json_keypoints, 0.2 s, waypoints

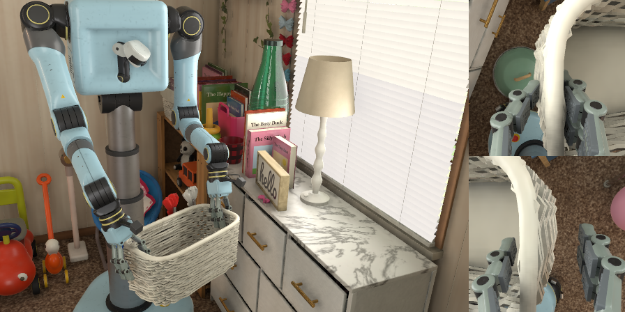R 578 -78 29, 22 34 -91, 50 -84 -19, 63. L 429 229 23, 41 -4 -91, 36 -91 19, 14. Camera 1626 -292 757, -85 39 -36, 40 91 4
{"right": {"points": [551.3, -119.0, 138.3, 557.2, -42.8, 36.8, 599.0, -113.1, 20.7]}, "left": {"points": [380.3, 233.4, 133.0, 435.1, 213.5, 26.7, 422.8, 244.8, 20.1]}}

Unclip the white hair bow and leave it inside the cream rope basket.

{"right": {"points": [551.0, -118.9, 137.8, 566.9, -59.6, 32.4, 588.7, -96.2, 24.1]}, "left": {"points": [379.3, 234.6, 133.6, 432.3, 219.6, 26.5, 425.2, 237.8, 22.3]}}
